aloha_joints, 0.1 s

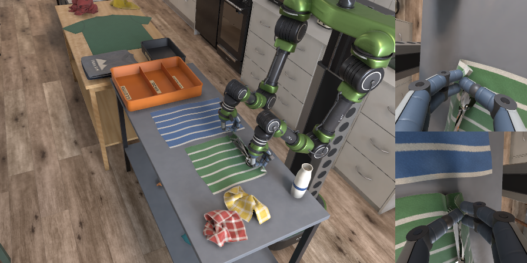R joints -23 11 118 -9 -112 -161, 435 -69 68, -36 0 -93, -93 3 36, 0, tips 0 -6 143, 12 7 145, -12 7 145. L joints -7 7 124 -8 -113 -170, 431 183 68, -35 0 -93, 93 12 -35, 0, tips 0 6 143, 12 -6 145, -12 -7 145. Torso joints 571. Base. Camera 1150 924 1083, -35 -67 -65, -90 42 5
[-0.130, 0.121, 2.169, -0.133, -1.965, -2.974, 0.00, 0.000, 0.006, 0.143, 0.012, -0.006, 0.145, -0.012, -0.007, 0.145, -0.396, 0.199, 2.066, -0.156, -1.961, -2.804, 0.00, 0.000, -0.006, 0.143, 0.012, 0.007, 0.145, -0.012, 0.007, 0.145, 0.571, 0.000, 0.000, 0.000]

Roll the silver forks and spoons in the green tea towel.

[-0.124, 0.148, 2.118, -0.130, -1.956, -2.972, 0.00, 0.000, -0.001, 0.140, 0.012, -0.001, 0.143, -0.012, -0.001, 0.143, -0.384, 0.221, 2.017, -0.145, -1.949, -2.808, 0.00, 0.000, 0.002, 0.140, 0.012, 0.001, 0.142, -0.012, 0.002, 0.143, 0.571, 0.000, 0.000, 0.000]
